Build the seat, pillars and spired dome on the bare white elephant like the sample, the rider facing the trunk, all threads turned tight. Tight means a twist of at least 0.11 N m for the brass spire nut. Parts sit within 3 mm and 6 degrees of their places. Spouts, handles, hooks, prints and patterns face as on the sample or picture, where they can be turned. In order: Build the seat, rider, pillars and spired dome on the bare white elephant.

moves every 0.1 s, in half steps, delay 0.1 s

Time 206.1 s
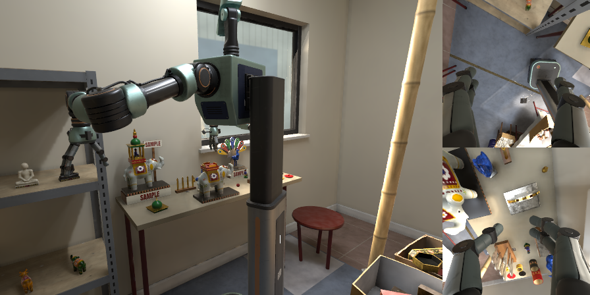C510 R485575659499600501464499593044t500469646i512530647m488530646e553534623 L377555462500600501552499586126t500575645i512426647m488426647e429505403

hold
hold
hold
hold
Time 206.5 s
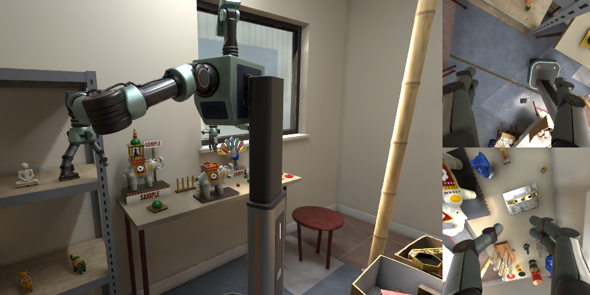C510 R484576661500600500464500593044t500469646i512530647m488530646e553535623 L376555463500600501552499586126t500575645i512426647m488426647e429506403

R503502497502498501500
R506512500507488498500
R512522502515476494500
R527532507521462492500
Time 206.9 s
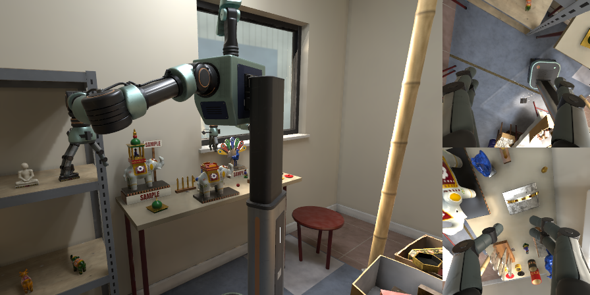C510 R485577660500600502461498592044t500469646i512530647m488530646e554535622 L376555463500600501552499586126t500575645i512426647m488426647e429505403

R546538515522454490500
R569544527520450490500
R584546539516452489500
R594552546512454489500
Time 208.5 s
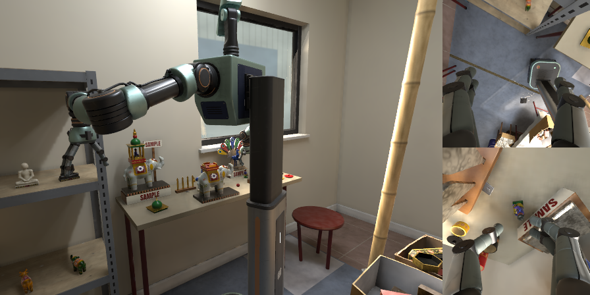C510 R544613694504598520402499522044t500469646i512530647m488530646e579517624 L376555463500600501552500586126t500575645i512426647m488426647e429506403

hold
R501502498500500500500
hold
hold
R492508504500492500500
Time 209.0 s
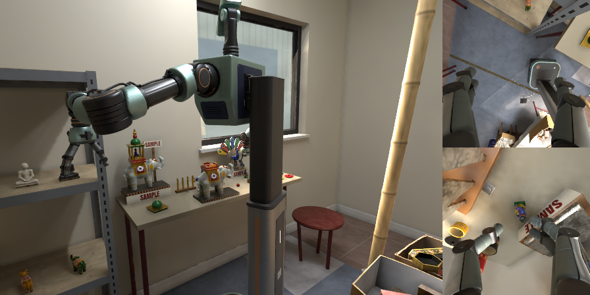C510 R544615694504598520402500521044t500469646i512530647m488530646e578519623 L376555463500600501552499586126t500575645i512426647m488426647e429506403

R487518508500486500500
R489536507500486500500
R497550503
R500558500
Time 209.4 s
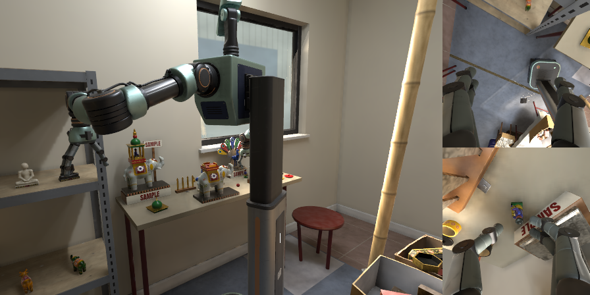C510 R543618695503598520401500514044t500469646i512530647m488530646e574524622 L376555463500600501552500586126t500575645i512426647m488426647e429506403

R500556500
R501544498
R501532498
R501516498
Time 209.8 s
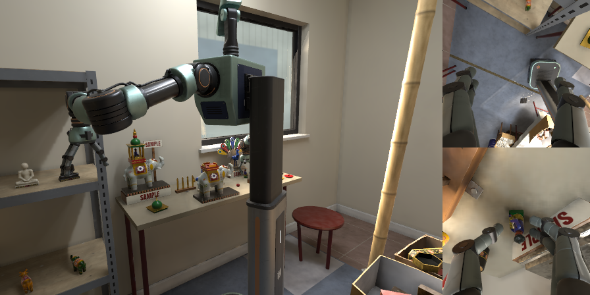C510 R542629695502598520401500514044t500469646i512530647m488530646e566533619 L376555463500600501552500586126t500575645i512426647m488426647e429506403

R500506500
hold
hold
Rt500504500i500495500m500496500
Rt500512500i500487500m500488500
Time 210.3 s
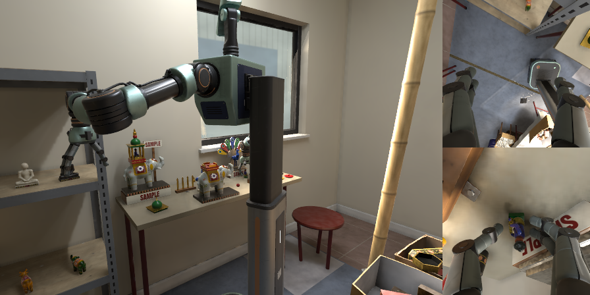C510 R542631695503598520401500514044t500469646i512530647m488530646e564534619 L376555463500600501552500586126t500575645i512426647m488426647e429506403

Rt500512500i500487500
Rt500512500i500488499m500488500
Rt500505500i500494499m500495500
Rt500500499i500499500m500495500
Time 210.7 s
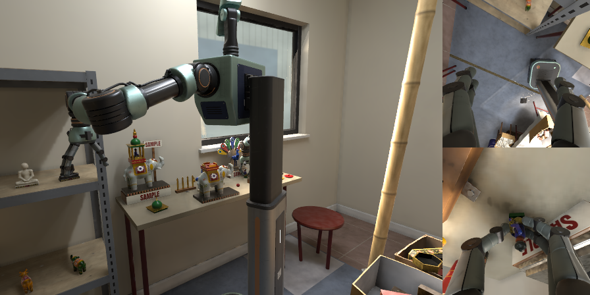C510 R542631695503598520401500514018t500482646i512517647m488517647e564534619 L376555463500600501552500586126t500575645i512426647m488426647e429506403

Rt500503498i500497499m500499499
Rt500507498i500495499m500497499
Rt500510497i500493497m500496498
Ri500493498
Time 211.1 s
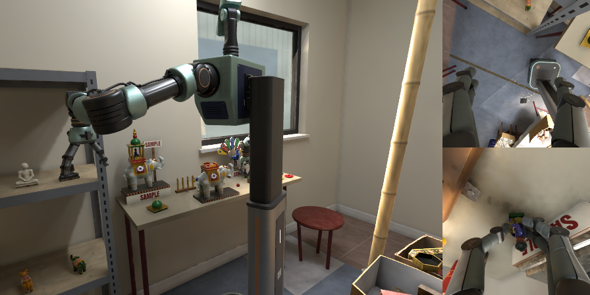C510 R542631695503598520401500514017t500482645i512517647m488516646e564534619 L376555463500600501552500586126t500575645i512426647m488426647e429506403

Rm500495498
Rt500507498
hold
R501498498
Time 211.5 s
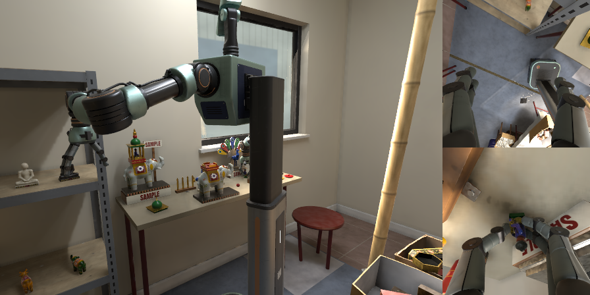C510 R542631695503598520401500514016t500483645i512517647m488516646e564534619 L376555463500600501552500586126t500575645i512426647m488426647e429506403

R501482498
R497462495500498500500
R478444482498492499500
R458434467496486499500
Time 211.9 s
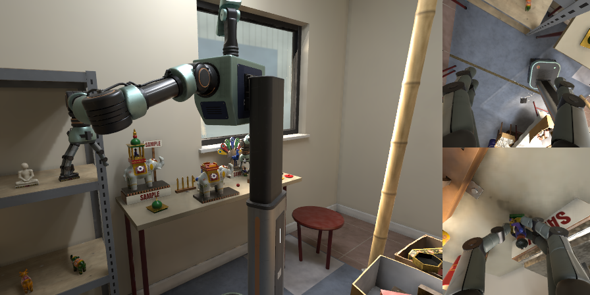C510 R542626695503598520401500513015t500483645i512515647m488516646e568532619 L376555463500600501552500586126t500575645i512426647m488426647e429506403

R440428453496482501500
R428422444494480500500
R425420441494478500500
R424420443493478502500
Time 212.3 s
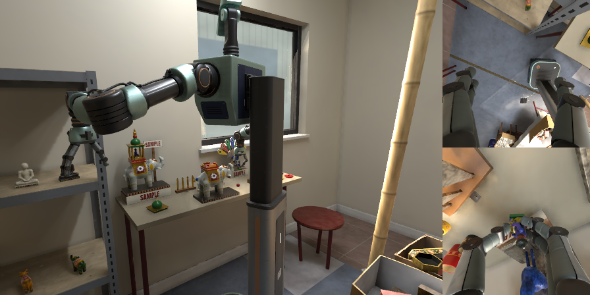C510 R531613687501598518400501502015t500483645i512515647m488516646e577521622 L376555463500600501552500586126t500575645i512426647m488426647e429506403

R425418441493478502500
R425420441493478502500
R425420441493476502500
R425422446493478502500
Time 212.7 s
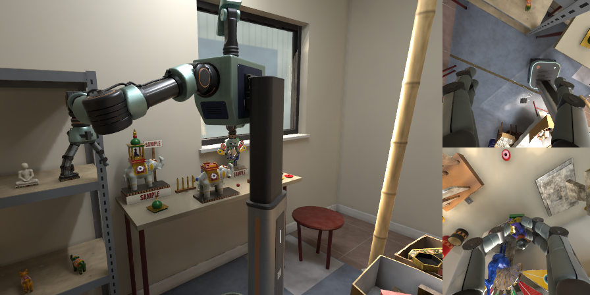C510 R513594673498599514401500484015t500483645i512515647m488516646e579509628 L376555463500600501552500586126t500575645i512426647m488426647e429506403

R430426449494480500500
R443440456496482501500
R458456467497486501500
R475472479497492501500
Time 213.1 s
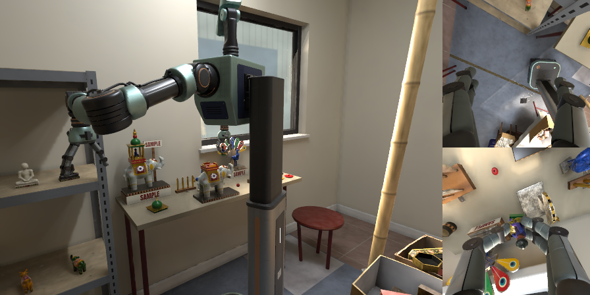C510 R500580664496599510405499470015t500483645i512515647m488516646e576508630 L376555463500600501552500586126t500575645i512426647m488426647e429506403

R489488490
hold
hold
hold
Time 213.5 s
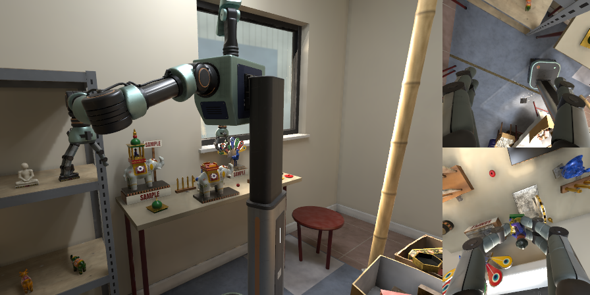C510 R498577662495600508405498468015t500483645i512515647m488516646e575510630 L376555463500600501552500586126t500575645i512426647m488426647e429506403

B500501500
B498509497
R501500498 B496523492
B492540486
B490551483
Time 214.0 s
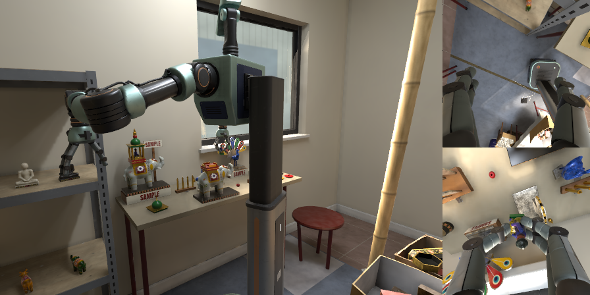C510 R498578660495600508405498469015t500483645i512515647m488516646e574510626 L375555462499600500552500585126t500575645i512426647m488426647e426505400

B489557481
B490554481
B491546484
B493532489
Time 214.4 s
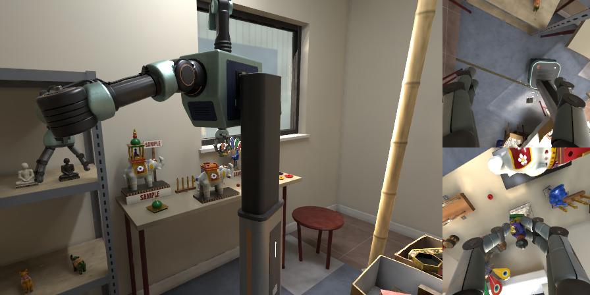C510 R497576637496599509403498474015t500483645i512515647m488516646e573509603 L364556446500600501557499582126t500575645i512426647m488426647e413505384

B497516494
hold
hold
hold
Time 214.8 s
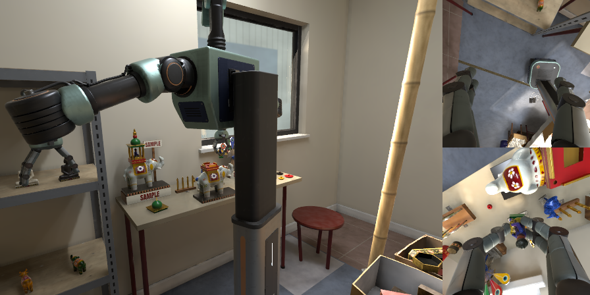C510 R497577630496599509403498476015t500483645i512515647m488516646e572510593 L359555442500600501559499581126t500575645i512426647m488426647e407506379

hold
hold
hold
hold
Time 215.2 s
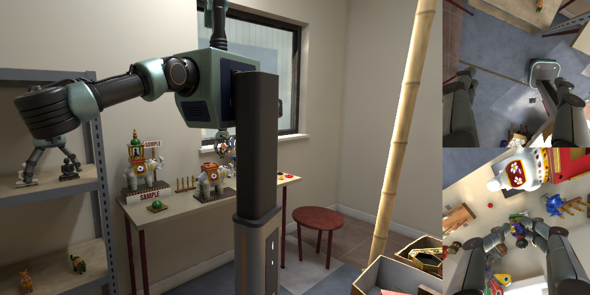C510 R498577632496600509403498476015t500483645i512515647m488516646e572510594 L360555443500600501559500581126t500575645i512426647m488426647e408505379

hold
hold
hold
R493496480502494500500
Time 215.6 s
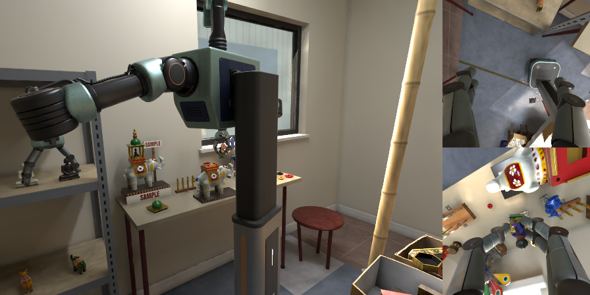C510 R497577631496600509403498476015t500483645i512515647m488516646e572510593 L360555443500600501559499581126t500575645i512426647m488426647e408505379

R480490456504488501500
R464484429508482502500
R453484413507476504500
R451490406510474502500
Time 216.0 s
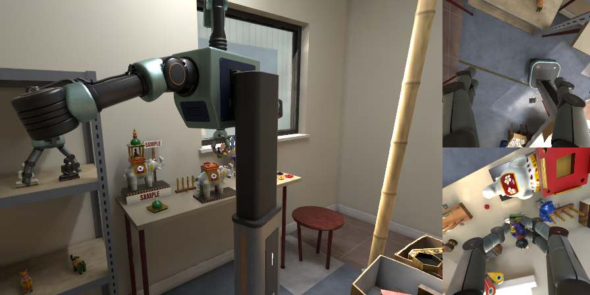C510 R495576626495599510404498471015t500483645i512515647m488516646e572512592 L360555443500600501559500581126t500575645i512426647m488426647e408505379

R451500406510474502500
R455512415508478502500
R465524434506482501500
R478532456504488501500
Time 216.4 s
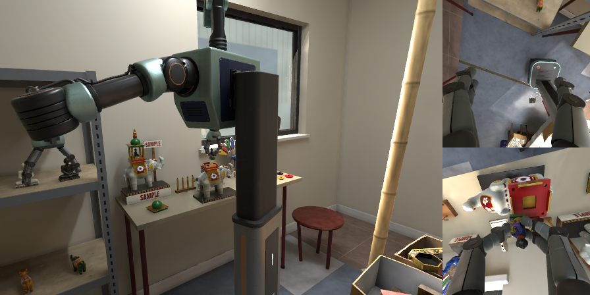C510 R483575606490598516412499453015t500483645i512515647m488516646e565535579 L360555443500600501559500581126t500575645i512426647m488426647e408505379

R494532482
R503522497
R504512501
hold
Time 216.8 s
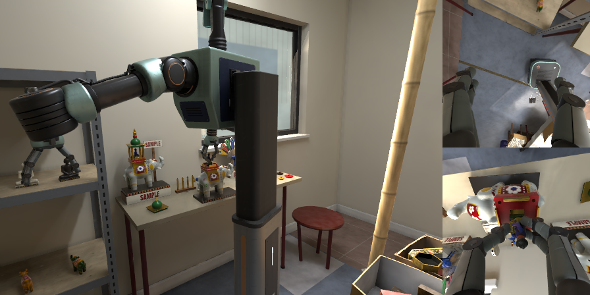C510 R480580600489598517414500448015t500483645i512515647m488516646e560546568 L360555442500600501559499581126t500575645i512426647m488426647e408505379

hold
hold
hold
hold
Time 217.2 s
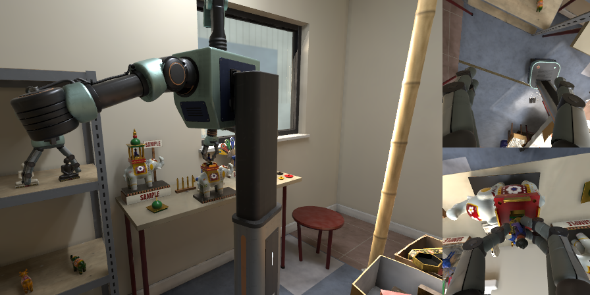C510 R480580600489598517414500448015t500483645i512515647m488516646e560546567 L360555443500600501559499581126t500575645i512426647m488426647e408506379

hold
hold
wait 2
R502500499494498499500
R502500499486496499500
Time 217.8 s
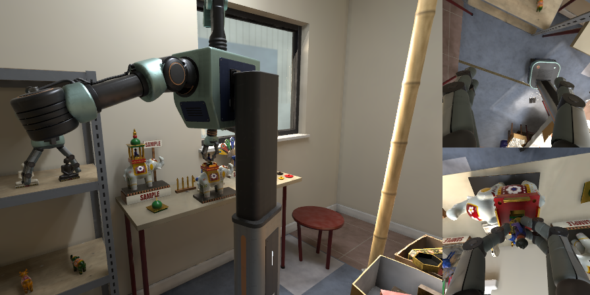C510 R480580600489598517414500448015t500483645i512515647m488516646e560546567 L360555443500600501559499581126t500575645i512426647m488426647e408505379

R502498499484494498500
R504498501488496499500
R504500499
hold
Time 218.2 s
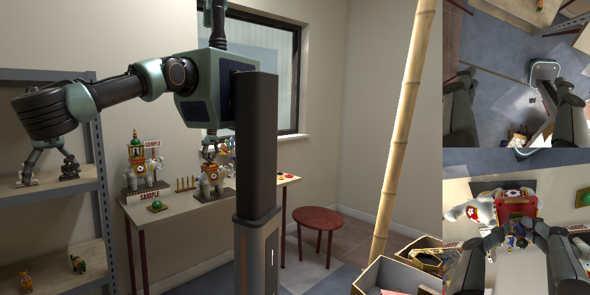C510 R480580600490599507416496446015t500483645i512515647m488516646e560543572 L360555443500600501559499581126t500575645i512426647m488426647e408506379

hold
hold
hold
hold
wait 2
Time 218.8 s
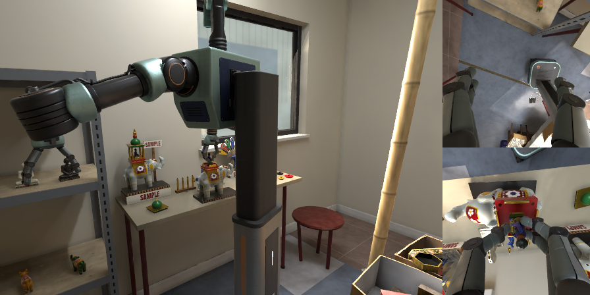C510 R480580600490599507416496446015t500483645i512515647m488516646e560542573 L360555443500600501559499581126t500575645i512426647m488426647e408505379

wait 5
R500506498498498500500
R500508498
R500508498
R502508500
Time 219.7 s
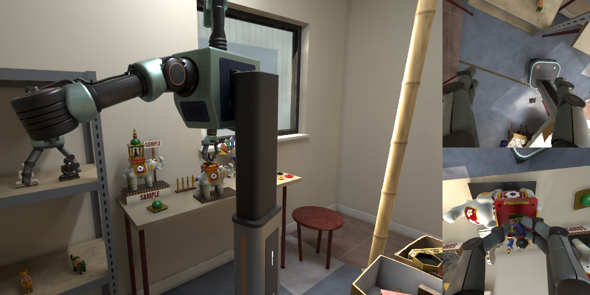C510 R480581599490599506416495445015t500483645i512515647m488516646e559543572 L360555443500600501559499581126t500575645i512426647m488426647e408505379

R502510500
R502510500
R502514499
R502516499
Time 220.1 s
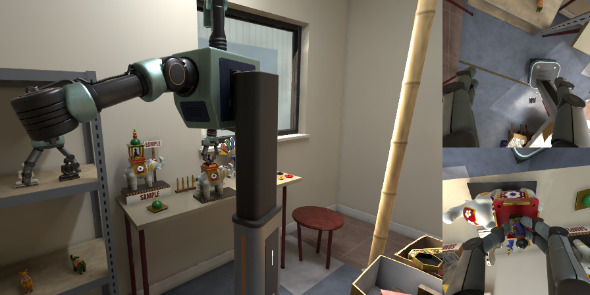C510 R480582600490599506416495445015t500483645i512515647m488516646e559544571 L360555443500600501559499581126t500575645i512426647m488426647e408505379

hold
hold
hold
Rt500504499i500497499m500498500
Rt500501500i500499500m500499500
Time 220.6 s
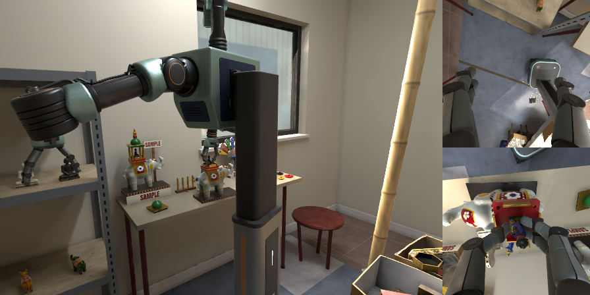C510 R480584599490599506416495445015t500483645i512515647m488516646e559545570 L360555443500600501559499581126t500575645i512426647m488426647e408505379

Rt500498500i500502500m500501500
Rt500497500i500503500m500503500
Rt500496500i500504500m500504500
Rt500492500i500509500m500509500
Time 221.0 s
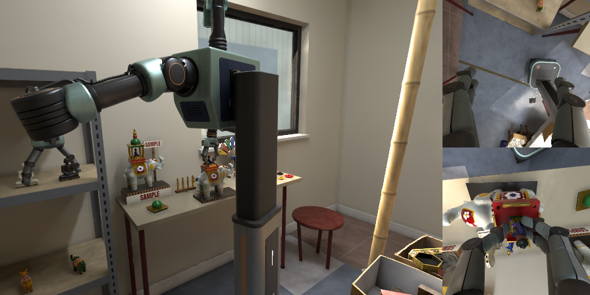C510 R480584599490599506416495445019t500481646i512517647m488518647e559545570 L360555443500600501559499581126t500575645i512426647m488426647e408505379

Rt500492500i500509500
hold
hold
hold
